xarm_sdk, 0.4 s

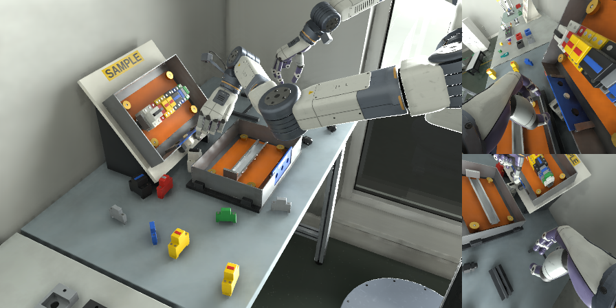R 590 -125 179, 0 -1 -100, 77 64 -1, 26, tips 15 26 124, 24 67 125, 7 67 125, -10 40 66, -22 39 59. L 666 217 133, 27 8 -96, 18 -98 -3, 26, tips 15 -19 124, 15 -75 125, 6 -43 75, -10 -40 66, -21 -39 59. Base. Camera -18 1062 837, 46 -66 -59, -82 -57 0
right.set_servo_cartesian([589.7, -125.0, 178.8, -179.7, 0.1, 129.7])
right.set_gripper_position(233)
right.move_thumb(14.7, 25.9, 124.1)
right.move_index(23.6, 67.3, 125.4)
right.move_middle(6.5, 67.2, 125.4)
right.move_ring(-9.7, 40.1, 65.8)
right.move_little(-21.7, 39.4, 59.5)
left.set_servo_cartesian([665.6, 217.3, 132.9, -178.2, -16.5, 9.8])
left.set_gripper_position(227)
left.move_thumb(15.1, -18.6, 124.4)
left.move_index(15.1, -75.1, 125.4)
left.move_middle(6.1, -43.4, 74.7)
left.move_ring(-10.2, -40.0, 65.7)
left.move_little(-21.2, -39.2, 59.2)
base.move(0.0, 0.0, 0.0)

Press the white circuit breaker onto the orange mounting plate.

right.set_servo_cartesian([589.9, -125.2, 178.4, -179.7, 0.1, 129.7])
right.set_gripper_position(232)
right.move_thumb(14.5, 26.1, 124.4)
right.move_middle(6.6, 67.4, 125.5)
right.move_ring(-9.8, 40.1, 65.6)
right.move_little(-21.3, 39.4, 58.9)
left.set_servo_cartesian([675.3, 222.0, 104.9, -178.0, -17.0, 11.7])
left.set_gripper_position(230)
left.move_thumb(14.9, -18.8, 124.4)
left.move_index(15.0, -74.5, 125.5)
left.move_middle(6.1, -42.8, 74.4)
left.move_ring(-10.3, -40.0, 65.7)
left.move_little(-21.7, -39.0, 58.5)
